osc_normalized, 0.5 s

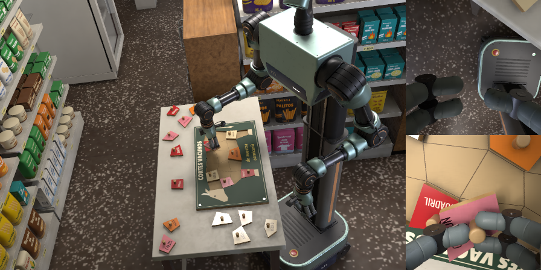R 327 -289 888, -8 0 -100, 20 98 -2, 2, tips 0 -11 129, 12 10 131, -12 7 130. L 249 258 899, 0 0 -100, 0 -100 0, 18, tips 0 18 129, 12 -17 131, -12 -17 131. Base. Camera 965 987 2375, -30 -65 -70, -84 52 -12

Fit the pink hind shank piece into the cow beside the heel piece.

[-0.391, -0.037, 0.002, 0.037, 0.047, 0.537, 0.99, 0.000, 0.000, 0.000, 0.000, 0.000, 0.000, 0.000, 0.000, 0.000, -0.002, 0.000, 0.000, 0.000, 0.000, 0.000, 0.71, 0.000, 0.000, 0.000, 0.000, 0.000, 0.000, 0.000, 0.000, 0.000, 0.000, 0.000, 0.000]
